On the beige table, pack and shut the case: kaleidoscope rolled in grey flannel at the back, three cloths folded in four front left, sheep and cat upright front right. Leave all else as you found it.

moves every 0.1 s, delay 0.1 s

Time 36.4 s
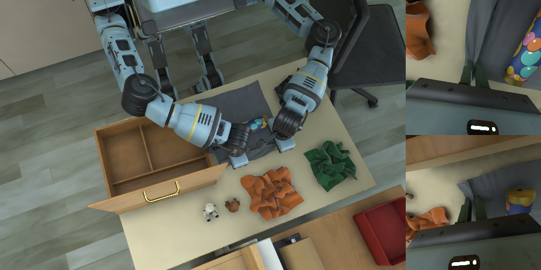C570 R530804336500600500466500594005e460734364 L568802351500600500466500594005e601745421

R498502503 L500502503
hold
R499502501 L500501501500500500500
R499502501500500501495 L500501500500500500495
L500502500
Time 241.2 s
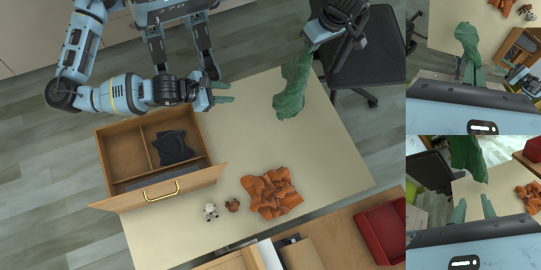C570 R526749373586547518521500402034e405743368 L573709384481598493422481441002e611680456

L500500500505473502500
L501500500505472502500e497492504
L500500500505473502500e499497501
L500499500505472502500
L500500500505472502500
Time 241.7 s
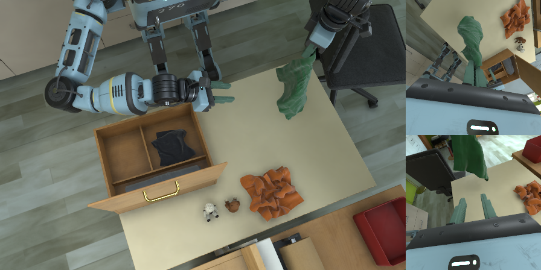C570 R526749373586547518521500402034e405743368 L573710384481598493463486408002e611679457

L500500500505473502500
L500500500505473501500e500502498
L500500500505472501500
L500500500505472502500
L500499500505472502500
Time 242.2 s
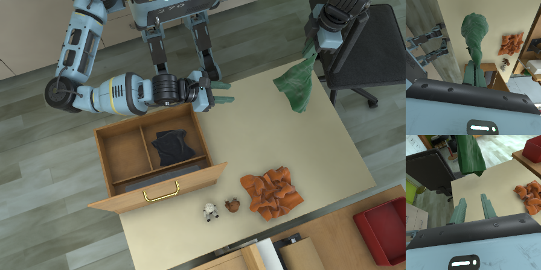C570 R526749373586547518521500402034e405743368 L573710384481598493515496401002e610678457

L500500500505473502500
L500500500505474502500
L500500500504478501500
L500500500503484501500
L500500500502492501500
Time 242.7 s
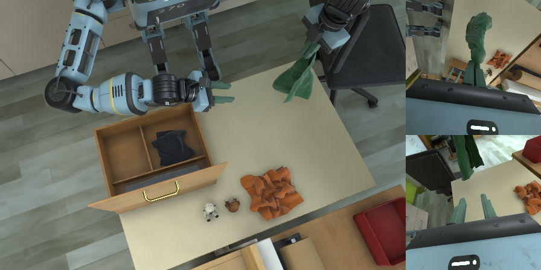C570 R526749373586547518521500402034e405743368 L573710384481598493555505417002e610676457

hold
hold
hold
hold
hold
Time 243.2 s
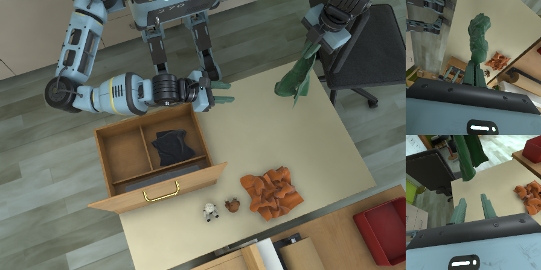C570 R526749373586547518521500402034e405743368 L573710384481598493557505418002e610676457

hold
hold
hold
hold
hold
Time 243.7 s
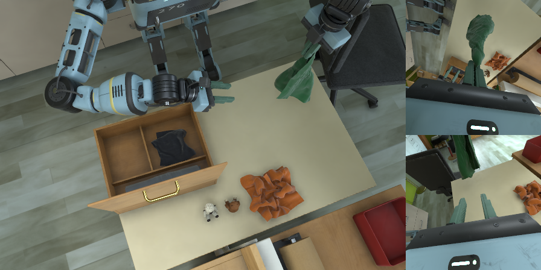C570 R526749373586547518521500402034e405743368 L573710384481598493557505418002e610676457

hold
hold
hold
hold
hold
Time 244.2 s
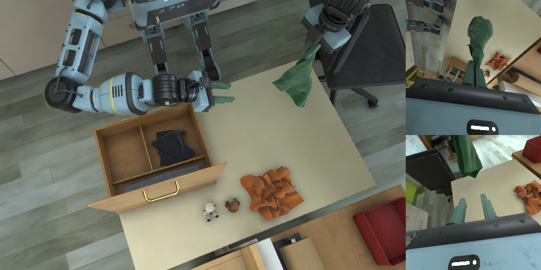C570 R526749373586547518521500402034e405743368 L573710384481598493557505418002e610676457

hold
hold
hold
hold
hold
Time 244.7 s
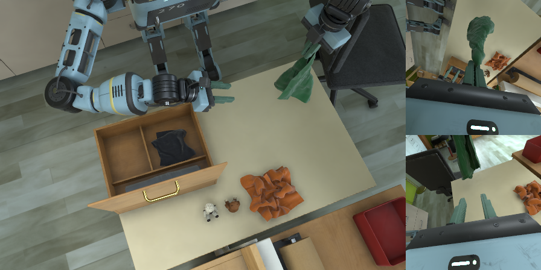C570 R526749373586547518521500402034e405743368 L573710384481598493557505418002e610676457

hold
hold
hold
hold
hold
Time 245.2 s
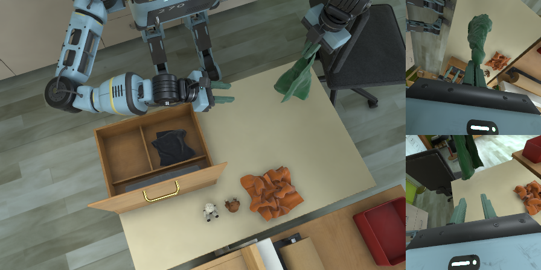C570 R526749373586547518521500402034e405743368 L573710384481598493557505418002e610676457

hold
hold
hold
hold
hold
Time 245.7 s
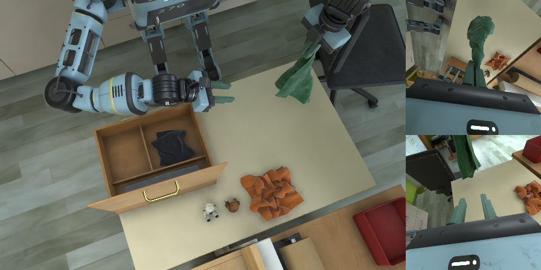C570 R526749373586547518521500402034e405743368 L573710384481598493557505418002e610676457

hold
hold
hold
hold
hold
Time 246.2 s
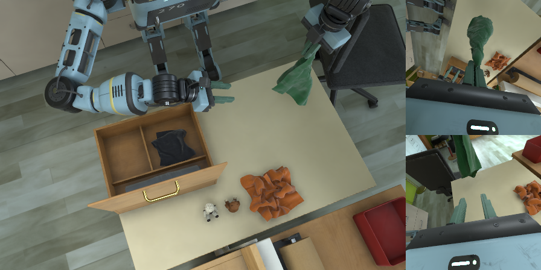C570 R526749373586547518521500402034e405743368 L573710384481598493557505418002e610676457

hold
hold
hold
hold
hold
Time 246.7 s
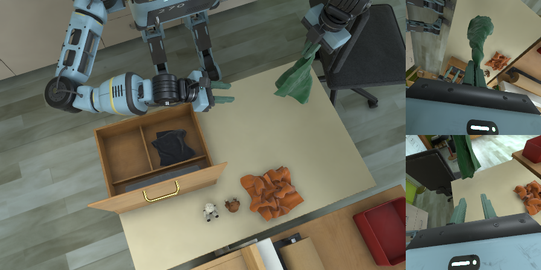C570 R526749373586547518521500402034e405743368 L573710384481598493557505418002e610676457

hold
hold
hold
hold
hold
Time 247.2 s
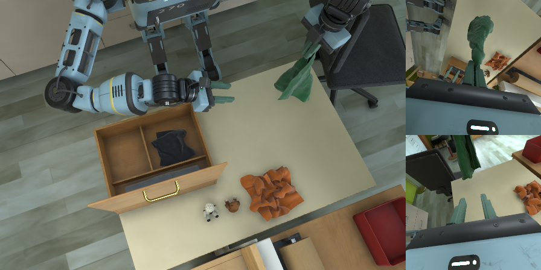C570 R526749373586547518521500402034e405743368 L573710384481598493557505418002e610676457

hold
hold
hold
hold
hold
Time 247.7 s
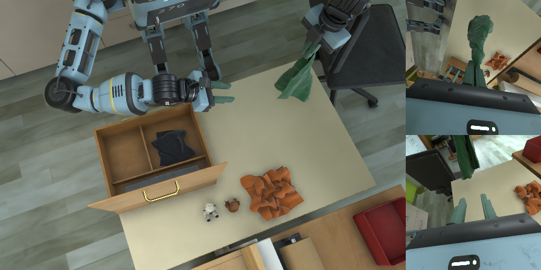C570 R526749373586547518521500402034e405743368 L573710384481598493557505418002e610676457

hold
hold
hold
hold
hold
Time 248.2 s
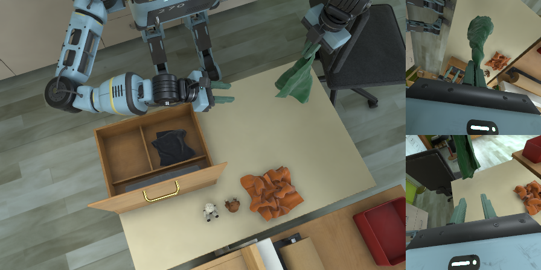C570 R526749373586547518521500402034e405743368 L573710384481598493557505418002e610676457

hold
hold
hold
hold
hold
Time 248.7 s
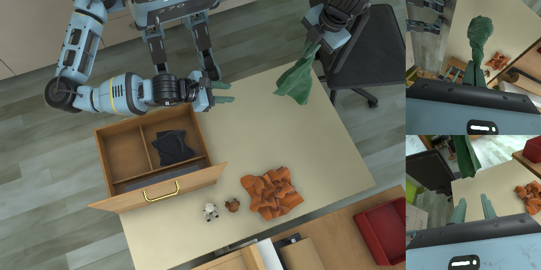C570 R526749373586547518521500402034e405743368 L573710384481598493557505418002e610676457

hold
hold
hold
hold
hold
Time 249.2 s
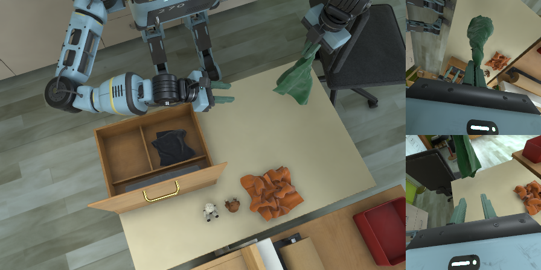C570 R526749373586547518521500402034e405743368 L573710384481598493557505418002e610676457

hold
hold
hold
hold
hold
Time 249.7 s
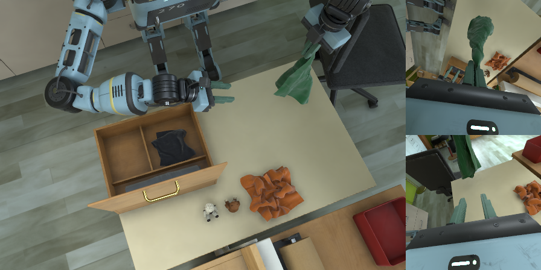C570 R526749373586547518521500402034e405743368 L573710384481598493557505418002e610676457

hold
hold
hold
hold
hold
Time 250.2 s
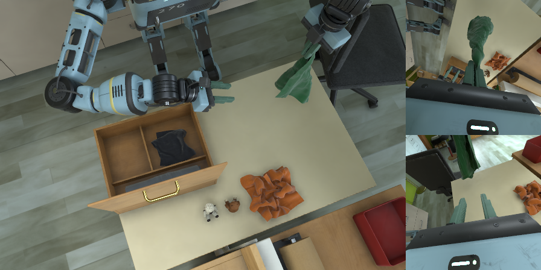C570 R526749373586547518521500402034e405743368 L573710384481598493557505418002e610676457

hold
hold
hold
hold
hold
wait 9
